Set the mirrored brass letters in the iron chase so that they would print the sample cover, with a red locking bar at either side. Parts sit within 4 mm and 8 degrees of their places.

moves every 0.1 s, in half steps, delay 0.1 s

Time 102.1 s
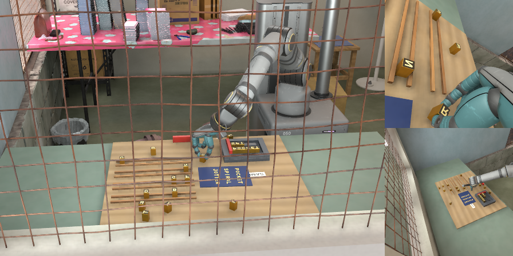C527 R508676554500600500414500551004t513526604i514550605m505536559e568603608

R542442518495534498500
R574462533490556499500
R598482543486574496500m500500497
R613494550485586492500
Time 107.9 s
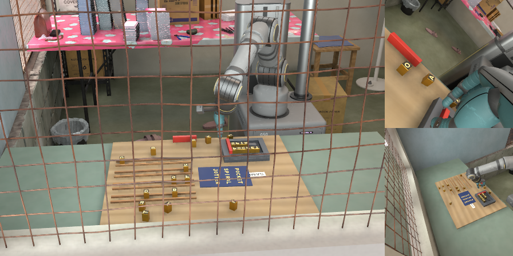C527 R518664567501600500495500600010t513523604i513555605m506536562e555596610

B500436500
B500433500
B500429500
B500427500
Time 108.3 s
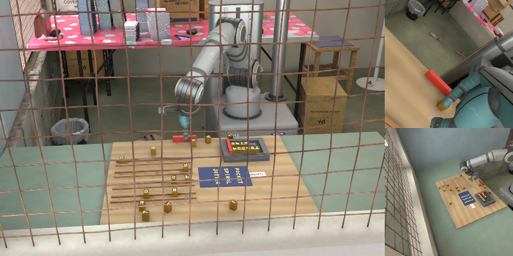C527 R491664564501600500495500600010t513523604i513555605m506536562e529596607

B500425500
B500425500
B500425500
B500426500
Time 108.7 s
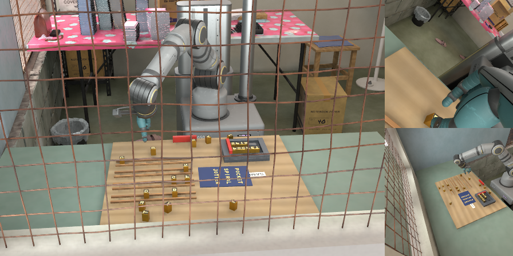C527 R460664561501600500495500600010t513523604i513555605m506536562e498596604

B500427500
B500429500
B500432500
B500436500
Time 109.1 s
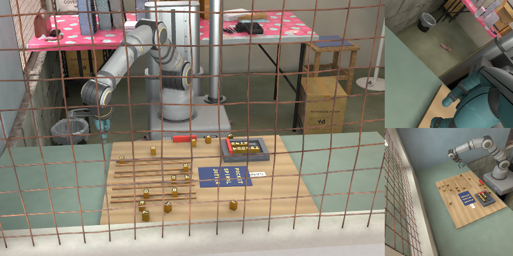C527 R430664558501600500495500600010t513523604i513555605m506536562e468596601

B500441500
B500446500
B500452500
B500458500
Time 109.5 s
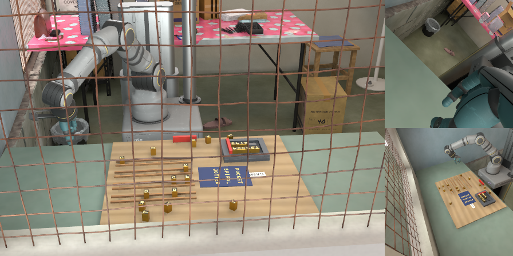C527 R406664556501600500495500600010t513523604i513555605m506536562e443596599

B500465500
B500472500
B500480500
B500487500
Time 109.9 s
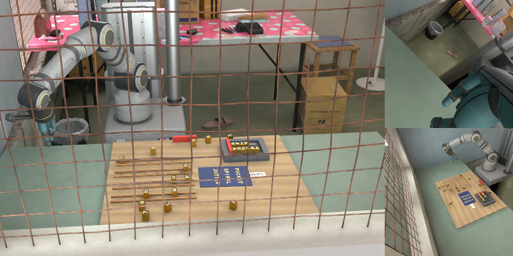C527 R392664555501600500495500600010t513523604i513555605m506536562e428596597

hold
hold
hold
hold
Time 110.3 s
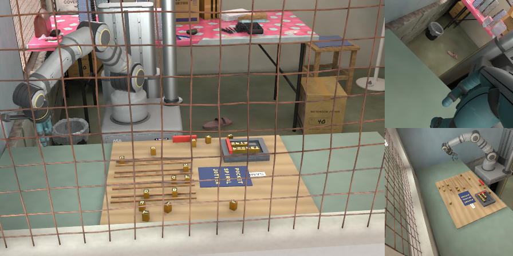C527 R391664555501600500495500600010t513523604i513555605m506536562e424596597

hold
R527502508500488500500t500498500i500502500
R560504515500472500500
R607506526500452500500
R637506535500438500500
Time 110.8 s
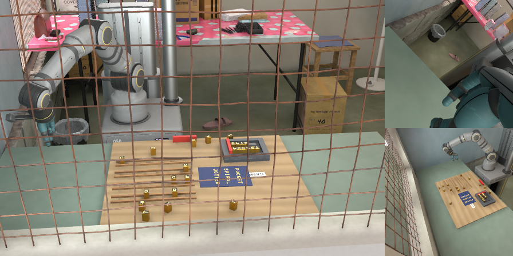C527 R395664556501600500489500599012t513522604i513557605m506536562e427594599

R658506540500430500500
R662502544500426500500
R662500544500426500500
R662498544501426497500
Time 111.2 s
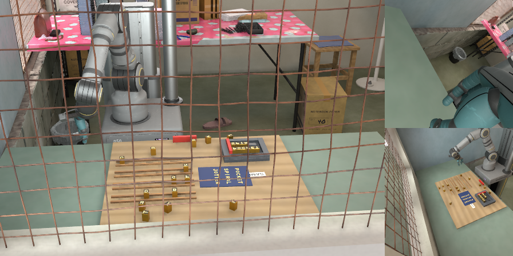C527 R420665562500600500451500587013t513521604i513557605m506536562e438585611

R661500543501428497500
R663500542502428499500
R663500542500428500500
R661500543500426500500
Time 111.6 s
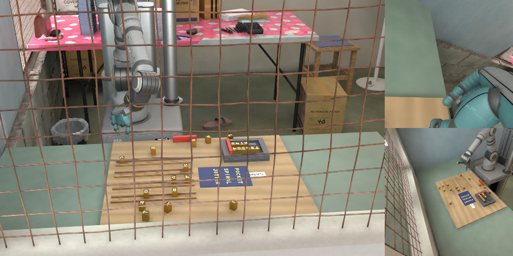C527 R449665570500600500418500557013t513521604i513557605m506536562e445581621

R661498543501426497500
R661498543501426497500
R663500542501428497500e544516472
R660502541499430498500
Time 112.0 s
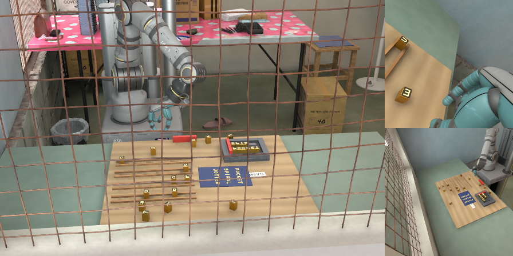C527 R478665578500600500401500514013t513521604i513557605m506536562e452582621

R642512537500436500500
R621526530500446500500
R587538522502460499500
R559542513501472497500
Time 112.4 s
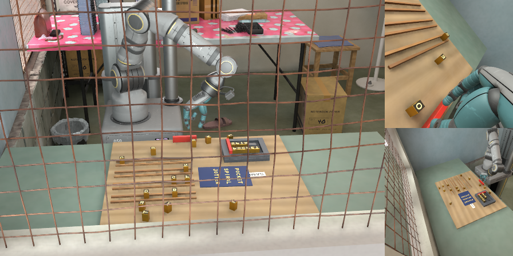C527 R504667585499600500403499474013t513521604i513557605m506536562e462586615

R530532504
R512516501
hold
hold
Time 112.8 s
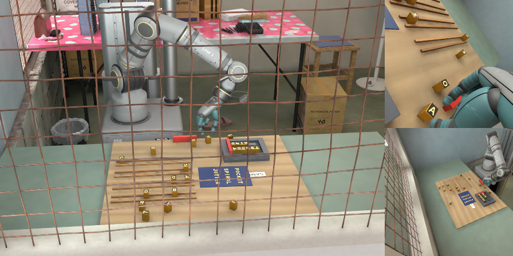C527 R512673587500600500407500462013t513521604i513557605m506536562e467590612

hold
hold
hold
R496498497
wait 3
R499512494500502500500
R502524487t500501500i500499500
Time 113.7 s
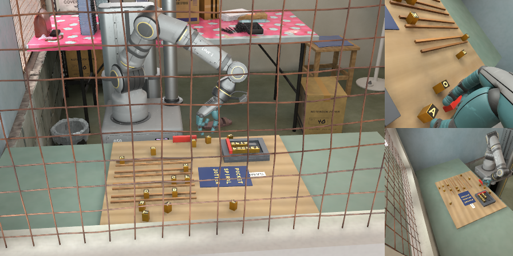C527 R512673587500600500407500463013t513521604i513557605m506536562e467590612

R503526489500502500500t500503500i500496499
R501516493t500501500i500498500
R499506498t500504500i500496500
R497502499
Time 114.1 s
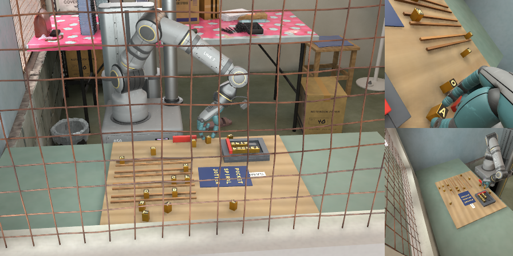C527 R512677585500600500407500464010t513523604i513555605m506536562e469592610

Ri500496500
Rt500503500i501496500
Rt500499500i500499500
Rt500504499i500496498
